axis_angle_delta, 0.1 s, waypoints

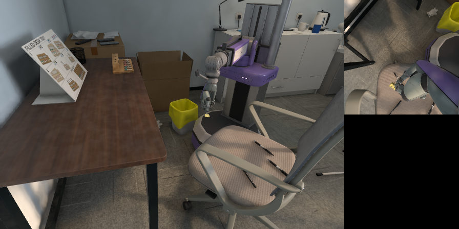R 631 180 719, 48 64 -60, -24 -56 -79, 0, tips 22 45 120, 22 57 121, 6 36 87, -9 31 78, -19 33 70. Base. Camera 1380 673 1229, -61 -60 -52, -71 70 3

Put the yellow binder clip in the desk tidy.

position: 4.5 -10.2 3.4; rotation: 0.02 -0.07 -1.00 12.9; thumb: 0.1 0.6 -0.3; index: 0.0 -0.5 -0.1; middle: 0.1 0.0 0.0; ring: 0.0 0.0 -0.1; little: 0.1 0.0 0.1
base: 0.0 0.0 0.0
